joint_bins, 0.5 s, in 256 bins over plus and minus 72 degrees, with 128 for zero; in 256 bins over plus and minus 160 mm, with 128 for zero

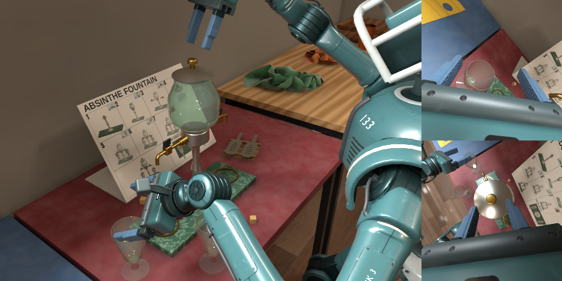R joints 123 -4 -64 39 -81 104 -5, 501 61 462, 22 38 -90, 87 -50 0, 50. L joints 28 68 -15 122 -134 64 64, 534 352 190, 86 -3 -51, 19 -91 38, 102. Torso joints 305. Base. Camera 144 844 709, 34 -79 -51, -92 -38 -1

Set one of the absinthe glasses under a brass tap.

128 128 128 128 128 128 128 117 149 129 113 129 143 154 92 236 128 128 128 128
